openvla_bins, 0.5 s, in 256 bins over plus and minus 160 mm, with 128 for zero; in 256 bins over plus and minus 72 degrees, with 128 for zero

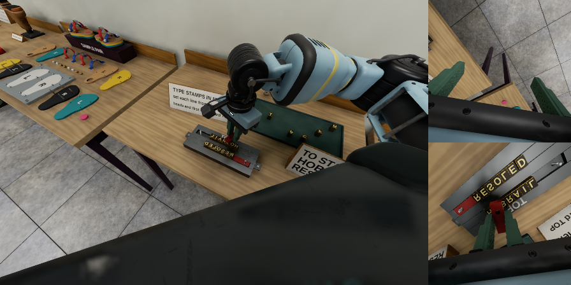R 61 -24 449, -1 57 82, -62 -65 44, 17. L -363 -42 180, 0 56 83, -95 25 -17, 110. Base. Head -17 56. Camera 439, 0 -56 -83

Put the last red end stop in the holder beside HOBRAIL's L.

62 109 151 127 182 209 1 128 128 128 128 128 128 255 128 128 128 128 128
